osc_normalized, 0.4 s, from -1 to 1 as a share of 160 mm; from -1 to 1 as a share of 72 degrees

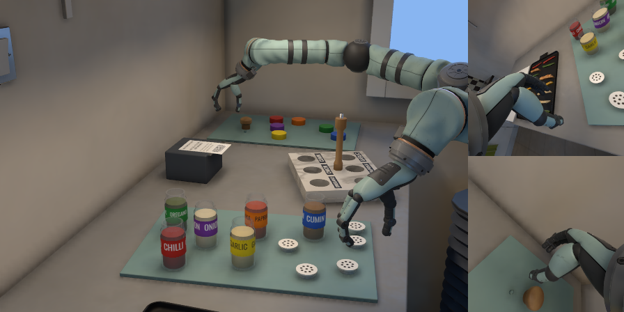R 577 -687 85, 0 0 -100, 76 -65 0, 50, tips 13 8 105, 20 71 105, 5 70 105. L 697 239 138, 0 0 -100, -100 0 0, 55, tips 12 -5 104, 20 -73 106, 5 -73 105. Base. Camera 1140 850 530, -33 -88 -35, -93 36 -1

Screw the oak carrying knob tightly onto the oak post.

[-0.164, -0.027, 0.014, -0.001, -0.001, -0.356, -0.25, 0.000, 0.000, 0.000, 0.000, 0.000, 0.000, 0.000, 0.000, 0.000, 0.000, 0.000, 0.000, 0.000, 0.000, 0.000, -0.36, 0.000, 0.000, 0.000, 0.000, 0.000, 0.000, 0.000, 0.000, 0.000, 0.000, 0.000, 0.000]
